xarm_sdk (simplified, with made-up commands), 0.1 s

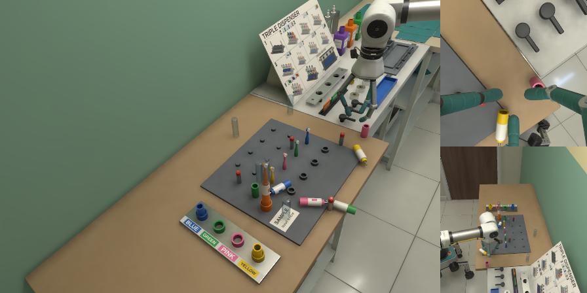R 298 -608 956, 1 0 -100, -100 6 -1, 33, tips 0 -23 199, 20 11 199, -21 12 200. Base. Camera 452 269 1610, 25 -70 -67, -96 -24 -11
arm.set_servo_cartesian([297.8, -608.3, 956.5, -179.7, 0.0, -93.7])
arm.set_gripper_position(163)
arm.move_thumb(0.0, -23.0, 199.0)
arm.move_index(19.6, 11.3, 199.2)
arm.move_middle(-20.6, 11.8, 199.7)
base.move(0.0, 0.0, 0.0)

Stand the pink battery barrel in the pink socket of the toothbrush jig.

arm.set_servo_cartesian([262.3, -628.5, 928.0, -180.3, 0.2, -94.8])
arm.move_thumb(0.0, -22.6, 199.2)
arm.move_index(19.5, 11.2, 199.9)
arm.move_middle(-20.8, 11.8, 199.7)
base.move(-0.1, 0.0, 0.0)
